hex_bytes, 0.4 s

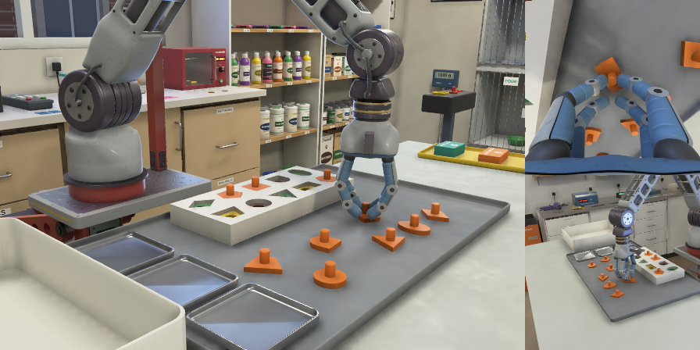R 176 285 830, 0 100 0, 97 0 -23, 11, tips 18 -14 147, 18 13 147, -18 11 147, -18 -13 146. Base. Camera 318, 0 27 96, 100 -1 0

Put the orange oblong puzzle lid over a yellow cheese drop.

80B7D66C080180188EFFF80086A7D58007717BD8007677B98008767C5800800800
